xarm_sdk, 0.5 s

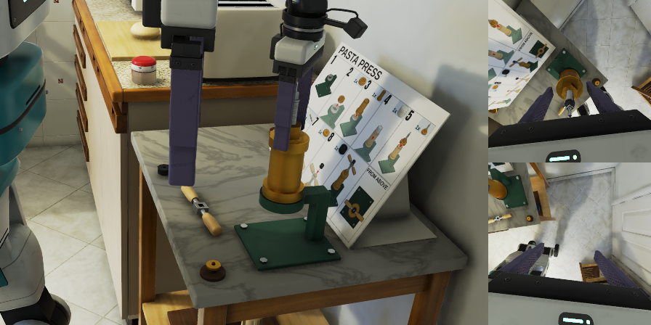R 394 -344 372, 0 0 -100, 0 -100 0, 128. L 552 18 229, 0 0 -100, -37 -93 0, 86. Base. Camera 416 -943 658, 6 89 -45, 100 -3 8
right.set_servo_cartesian([393.5, -344.0, 372.1, -180.0, 0.0, 0.0])
right.set_gripper_position(850)
left.set_servo_cartesian([552.1, 17.8, 228.7, 179.8, 0.1, -22.0])
left.set_gripper_position(569)
base.move(0.0, 0.0, 0.0)

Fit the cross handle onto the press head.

right.set_servo_cartesian([393.3, -344.1, 372.2, -180.0, 0.0, 0.0])
left.set_servo_cartesian([550.4, 18.1, 323.0, 179.8, 0.1, -21.3])
